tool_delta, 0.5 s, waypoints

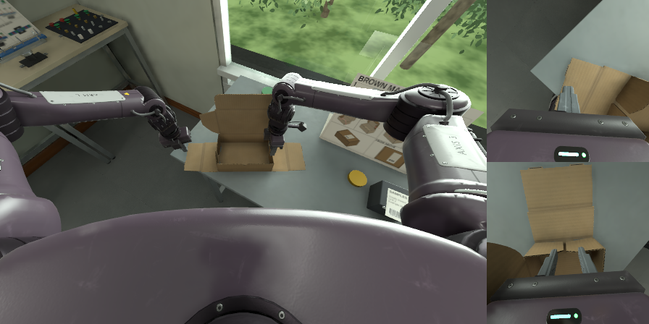R 124 602 369, 0 100 -6, 1 -6 -100, 41. L -264 627 383, 5 100 5, 97 -6 24, 0. Base. Head 0 63. Camera 682, 0 89 45, 100 0 0

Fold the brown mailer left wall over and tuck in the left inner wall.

R501503509499500500501 L514475520506494528501 B500500500 E500500
